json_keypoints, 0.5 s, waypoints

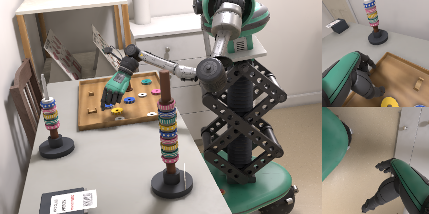R 7 -357 518, -69 16 -70, 60 -42 -68, 96, tips 15 -12 123, 21 106 124, 4 106 125, -13 107 122, -28 104 102. L 526 325 833, 35 -11 -93, -34 -94 -1, 35, tips 15 -12 124, 15 -81 126, 6 -43 75, -10 -40 66, -22 -39 59. Base. Camera 243 1763 1460, 5 -91 -41, -100 -2 -7
{"right": {"points": [90.4, -376.1, 602.5, -27.5, -332.7, 558.0, 41.7, -381.2, 478.6], "thumb": [15.0, -12.1, 123.1], "index": [21.1, 105.7, 124.2], "middle": [4.0, 106.3, 125.3], "ring": [-12.5, 106.7, 121.6], "little": [-28.1, 104.4, 102.2]}, "left": {"points": [484.5, 338.5, 945.2, 516.8, 298.7, 833.2, 535.4, 350.8, 833.7], "thumb": [15.2, -12.1, 124.3], "index": [15.2, -81.4, 125.6], "middle": [6.2, -43.3, 74.5], "ring": [-9.7, -39.8, 66.0], "little": [-21.6, -39.1, 59.1]}, "base": [0.0, 0.0, 0.000]}

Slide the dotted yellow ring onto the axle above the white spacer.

{"right": {"points": [90.4, -376.1, 602.4, -27.5, -332.7, 557.9, 41.7, -381.2, 478.5], "thumb": [14.9, -12.0, 123.1], "index": [21.1, 105.6, 124.3], "ring": [-12.6, 106.7, 121.6]}, "left": {"points": [458.4, 273.8, 911.9, 490.4, 233.5, 800.0, 509.1, 285.8, 800.3], "thumb": [15.1, -12.2, 123.6], "index": [15.2, -82.3, 125.6], "middle": [6.3, -43.5, 75.0], "ring": [-9.7, -39.9, 66.6], "little": [-21.4, -39.1, 59.0]}, "base": [0.0, 0.1, 0.000]}
